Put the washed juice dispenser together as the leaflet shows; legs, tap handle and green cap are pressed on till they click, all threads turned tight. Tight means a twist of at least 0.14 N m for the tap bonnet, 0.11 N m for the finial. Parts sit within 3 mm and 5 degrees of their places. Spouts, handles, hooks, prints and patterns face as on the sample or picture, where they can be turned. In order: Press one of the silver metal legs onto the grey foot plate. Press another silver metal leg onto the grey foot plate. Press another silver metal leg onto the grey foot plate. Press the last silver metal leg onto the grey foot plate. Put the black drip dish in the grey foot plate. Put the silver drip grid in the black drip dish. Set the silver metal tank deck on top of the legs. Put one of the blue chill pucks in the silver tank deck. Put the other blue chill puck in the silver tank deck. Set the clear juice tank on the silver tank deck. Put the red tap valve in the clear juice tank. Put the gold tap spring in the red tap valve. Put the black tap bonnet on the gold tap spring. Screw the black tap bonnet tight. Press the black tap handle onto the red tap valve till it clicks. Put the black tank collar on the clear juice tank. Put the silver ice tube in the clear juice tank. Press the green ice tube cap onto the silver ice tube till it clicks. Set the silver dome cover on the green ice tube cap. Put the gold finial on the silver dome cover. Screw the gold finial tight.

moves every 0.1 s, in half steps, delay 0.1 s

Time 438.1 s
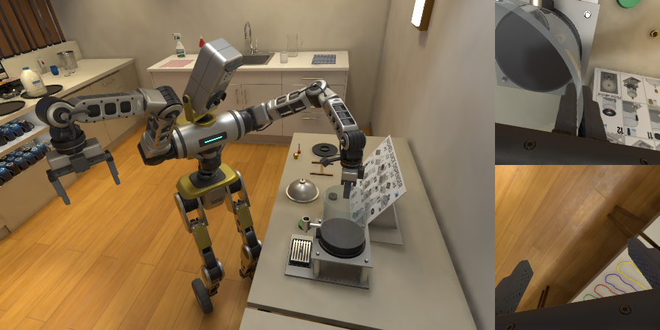C534 R393610394500600500581500559110e433575450 L573672447499600497531503595004e560602518

L497502495500500500500
L499502498
L499500498
hold
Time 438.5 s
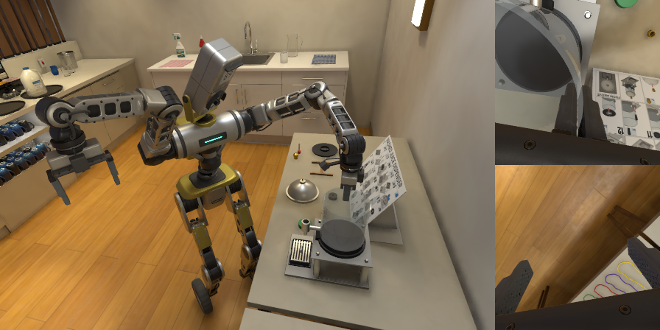C534 R393610394500600500581500559110e433575450 L573673446500600500531500595004e559603515

hold
L500496500
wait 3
L500500500500500500518
hold
hold
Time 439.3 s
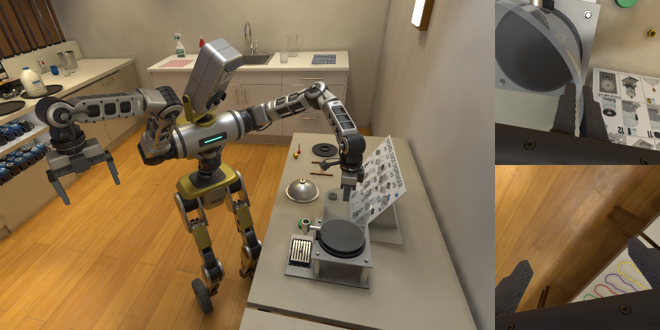C534 R393610394500600500581500559110e433575450 L573673445501600500531500595021e559603515

hold
L500498500
L497490499
L499476498
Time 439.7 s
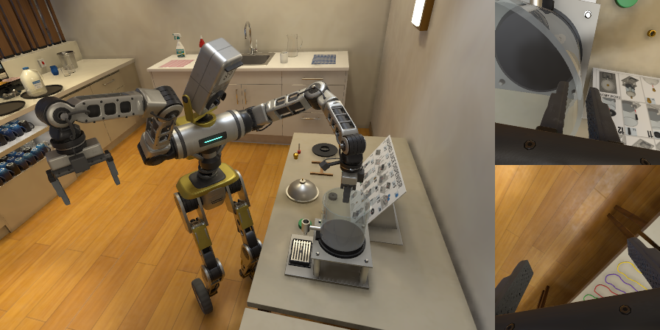C534 R393610394500600500581500559110e433575450 L573673446500600500531500595022e559603515

L500456500
L501440502
L501430506500496500500
L511434521501490497500
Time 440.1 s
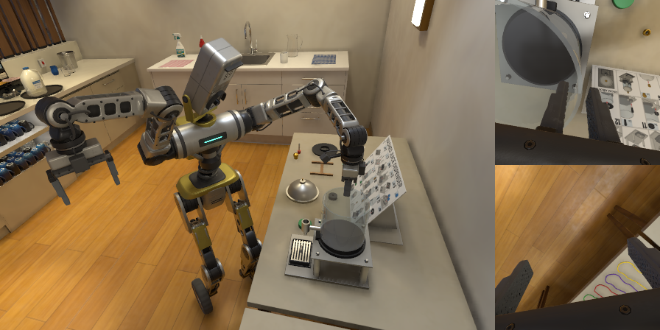C534 R393610394500600500581500559110e433575450 L573664446500600500531500595022e558599516

L531452551501480497500
L547474577500470496500
L554488587500462496500
L553496590500458496510e516508579
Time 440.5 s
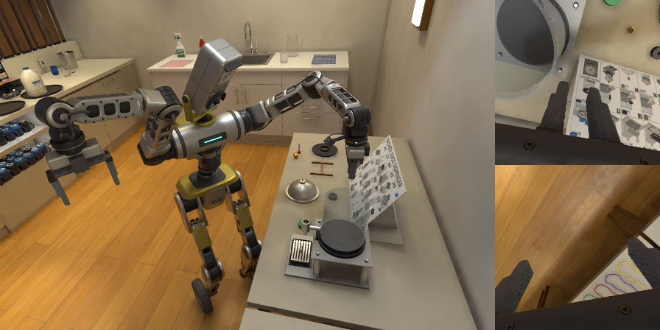C534 R392610394500600500581500559110e433575450 L579653456503600500517500599022e558595526

L553500590500454493500e514514576
L556502590502452492500
L554504591503452493500
L552504588503456493500
